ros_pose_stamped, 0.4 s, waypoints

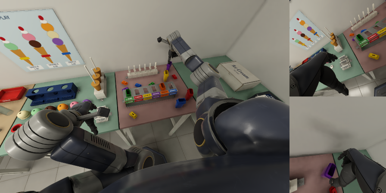R 691 -485 940, 0 0 -100, 63 -78 0, 46, tips 15 5 124, 15 88 125, 6 43 74, -10 40 66, -21 39 59. L 328 118 1024, 0 0 -100, -100 0 0, 96, tips 15 12 123, 21 -106 124, 4 -106 125, -13 -107 122, -28 -104 102. Base. Camera 102 -27 1420, 54 -21 -82, -36 -93 0
right_pose: {position: {x: 0.6913, y: -0.4850, z: 0.9404}, orientation: {x: 0.943, y: 0.331, z: -0.001, w: 0.001}}
right_gripper: {position: 0.0461}
right_thumb: {thumb_x: 0.0147, thumb_y: 0.0047, thumb_z: 0.1243}
right_index: {index_x: 0.0147, index_y: 0.0882, index_z: 0.1254}
right_middle: {middle_x: 0.0064, middle_y: 0.0434, middle_z: 0.0738}
right_ring: {ring_x: -0.0098, ring_y: 0.0400, ring_z: 0.0658}
right_little: {little_x: -0.0211, little_y: 0.0391, little_z: 0.0593}
left_pose: {position: {x: 0.3277, y: 0.1177, z: 1.0245}, orientation: {x: 0.707, y: -0.707, z: -0.001, w: 0.000}}
left_gripper: {position: 0.0960}
left_thumb: {thumb_x: 0.0150, thumb_y: 0.0120, thumb_z: 0.1231}
left_index: {index_x: 0.0211, index_y: -0.1057, index_z: 0.1242}
left_middle: {middle_x: 0.0040, middle_y: -0.1062, middle_z: 0.1253}
left_ring: {ring_x: -0.0126, ring_y: -0.1069, ring_z: 0.1215}
left_little: {little_x: -0.0282, little_y: -0.1044, little_z: 0.1022}
base: {forward: 0.0000, left: 0.0000, turn_left: 0.000}

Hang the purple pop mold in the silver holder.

right_pose: {position: {x: 0.6920, y: -0.4853, z: 0.9377}, orientation: {x: 0.943, y: 0.332, z: -0.001, w: 0.002}}
right_thumb: {thumb_x: 0.0147, thumb_y: 0.0040, thumb_z: 0.1242}
right_index: {index_x: 0.0147, index_y: 0.0884, index_z: 0.1254}
right_middle: {middle_x: 0.0065, middle_y: 0.0434, middle_z: 0.0739}
right_ring: {ring_x: -0.0099, ring_y: 0.0400, ring_z: 0.0657}
right_little: {little_x: -0.0208, little_y: 0.0391, little_z: 0.0593}
left_pose: {position: {x: 0.3274, y: 0.1173, z: 1.0246}, orientation: {x: 0.707, y: -0.707, z: -0.002, w: 0.000}}
